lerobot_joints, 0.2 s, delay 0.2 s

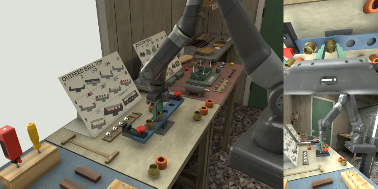R joints -22 45 96 0 39 8, 508 109 84, 0 0 -100, 23 -97 0, 36. Torso joints 502. Base. Camera -100 785 633, 65 -62 -44, -71 -70 -4
{"j1.pos": -21.8, "j2.pos": 45.3, "j3.pos": 96.2, "j4.pos": 0.2, "j5.pos": 38.6, "j6.pos": 8.1, "grip.pos": 33, "t1.pos": 502.5, "forward.pos": 0.0, "left.pos": 0.0, "turn_left.pos": 0.0}

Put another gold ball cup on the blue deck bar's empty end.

{"j1.pos": -21.8, "j2.pos": 44.0, "j3.pos": 96.1, "j4.pos": 0.1, "j5.pos": 39.9, "j6.pos": 8.2, "grip.pos": 40, "t1.pos": 502.5, "forward.pos": 0.0, "left.pos": 0.0, "turn_left.pos": 0.0}
